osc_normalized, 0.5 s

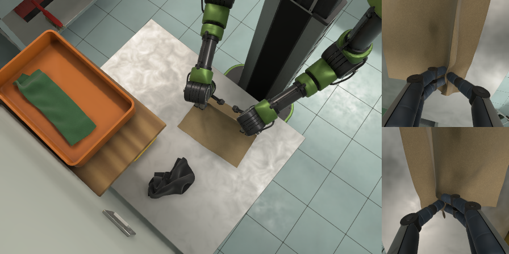R 338 -75 857, 8 0 -100, 98 17 7, 0, tips 0 -10 145, 12 1 146, -12 3 146. L 302 127 859, 8 1 -100, -98 -16 -8, 0, tips 0 11 146, 12 -6 147, -12 -5 147. Base. Camera 729 210 2141, -21 -19 -96, -66 75 0

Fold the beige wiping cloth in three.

[0.070, -0.060, 0.374, 0.034, -0.299, -0.042, 1.00, 0.000, 0.000, 0.000, 0.000, 0.000, 0.000, 0.000, 0.000, 0.000, 0.162, -0.055, 0.359, 0.053, -0.286, -0.170, 1.00, 0.000, 0.000, 0.000, 0.000, 0.000, 0.000, 0.000, 0.000, 0.000, 0.000, 0.000, 0.000]
